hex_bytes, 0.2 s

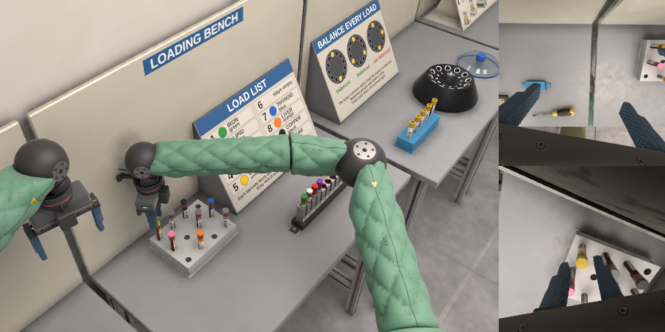R -242 1018 848, 0 100 0, 9 0 100, 33. L -356 813 625, 0 100 0, 80 0 60, 110. Camera 1142, 0 70 72, 100 0 0

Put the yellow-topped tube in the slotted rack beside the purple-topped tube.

7FE7FF8C2800800800B45800800800800800800000
